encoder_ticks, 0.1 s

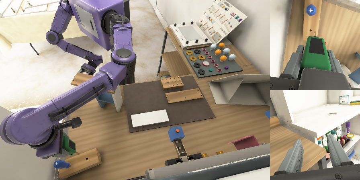R joints 53 8 52 108 -90 132 62, 344 60 86, 96 26 -6, 26 -96 4, 50. L joints 99 58 90 56 51 119 110, 588 512 300, 5 -2 -100, -47 -88 -1, 46. Torso joints 831. Base. Camera 464 766 799, -38 -41 -83, -71 70 -2
2655,2138,2644,3272,1021,3555,2748,50,3175,2706,3077,2687,2623,3397,3304,46,831,0,0,2048

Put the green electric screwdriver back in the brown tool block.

2654,2139,2644,3274,1018,3557,2746,50,3137,2671,3070,2601,2629,3369,3307,36,831,0,0,2048
